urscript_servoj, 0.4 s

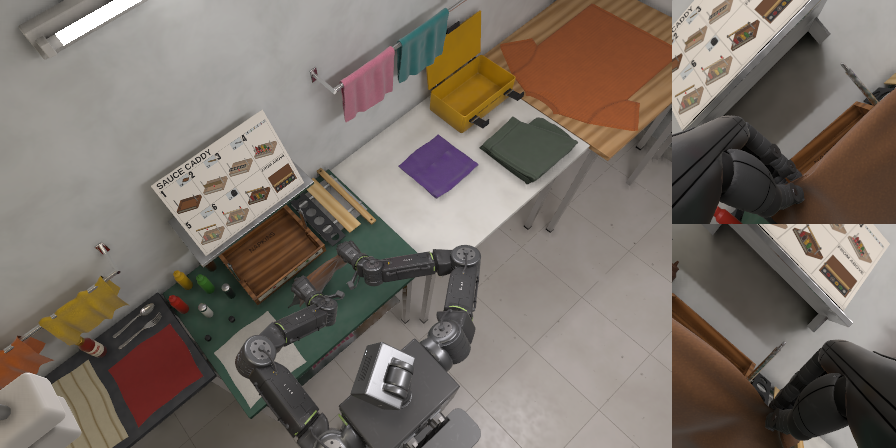R joints 53 58 -67 121 8 -62 74, 572 -209 222, 47 0 -88, 88 0 47, 0, tips 11 30 105, 14 41 105, 3 41 106, -11 39 102, -23 40 92. L joints 103 7 -124 104 28 -77 122, 570 -35 222, 47 0 -88, -88 0 -47, 0, tips 13 -31 105, 19 -42 105, 4 -43 105, -10 -38 103, -23 -39 92. Torso joints 779. Base. Camera -104 154 1821, 43 -23 -87, -63 -77 -10
servoj([0.9295, 1.0099, -1.1765, 2.1076, 0.1415, -1.0891, 1.2958]) # right
rq_move(255) # right
set_thumb([0.011, 0.030, 0.105]) # right
set_index([0.014, 0.041, 0.105]) # right
set_middle([0.003, 0.041, 0.106]) # right
set_ring([-0.011, 0.039, 0.102]) # right
set_little([-0.023, 0.040, 0.092]) # right
servoj([1.8018, 0.1189, -2.1596, 1.8095, 0.4914, -1.3460, 2.1212]) # left
rq_move(255) # left
set_thumb([0.013, -0.031, 0.105]) # left
set_index([0.019, -0.042, 0.105]) # left
set_middle([0.004, -0.043, 0.105]) # left
set_ring([-0.010, -0.038, 0.103]) # left
set_little([-0.023, -0.039, 0.092]) # left
set_torso([0.779])
set_base([0.000, 0.000, 0.0000])

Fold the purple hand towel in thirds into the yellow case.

servoj([0.8548, 0.9251, -1.2427, 2.1346, 0.0036, -1.1808, 1.3705]) # right
set_thumb([0.014, 0.050, 0.098]) # right
set_index([0.016, 0.031, 0.101]) # right
set_middle([0.004, 0.035, 0.103]) # right
set_ring([-0.011, 0.038, 0.102]) # right
servoj([1.7390, 0.1969, -2.2337, 1.9194, 0.3771, -1.3847, 2.2039]) # left
set_thumb([0.014, -0.049, 0.098]) # left
set_index([0.017, -0.032, 0.101]) # left
set_middle([0.003, -0.038, 0.103]) # left
set_ring([-0.010, -0.038, 0.102]) # left
set_torso([0.780])
